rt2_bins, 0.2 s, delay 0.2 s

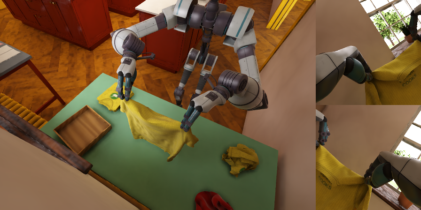R 884 -115 459, 61 20 -76, 72 24 65, 0, tips 21 47 154, 30 63 155, 6 61 154. L 885 166 458, 61 -20 -76, -73 24 -65, 0, tips 19 -44 154, 26 -63 155, 6 -63 155. Base. Camera 1180 193 974, -51 -26 -82, -48 88 2

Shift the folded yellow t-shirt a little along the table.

0 146 128 140 129 123 128 255 128 128 128 128 128 128 128 128 128 147 128 140 127 123 127 255 128 128 128 128 128 128 128 128 128 128 128 128
